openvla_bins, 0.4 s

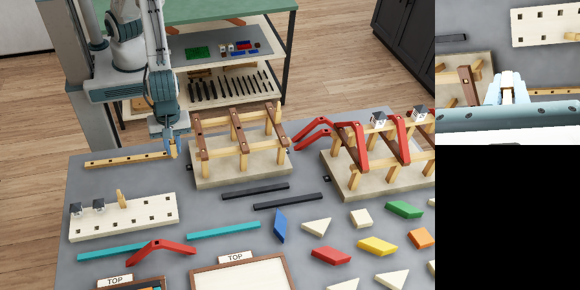R -126 12 1058, 3 69 72, -98 16 -11, 17. Base. Camera 1816, -4 -69 -73

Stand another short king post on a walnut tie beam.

164 66 141 129 129 129 0 128 128 128
